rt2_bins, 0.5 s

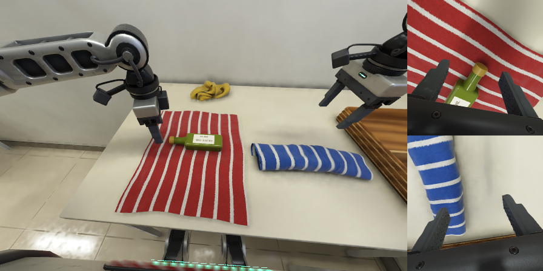R 423 -332 150, 8 1 -100, 99 8 8, 74. L 388 150 97, 0 0 -100, 97 26 0, 70. Base. Head 3 49. Camera 118 4 384, 66 3 -75, 5 -100 0

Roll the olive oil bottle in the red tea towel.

0 149 177 116 127 135 121 109 162 134 124 128 128 110 111 128 128 128 128 128
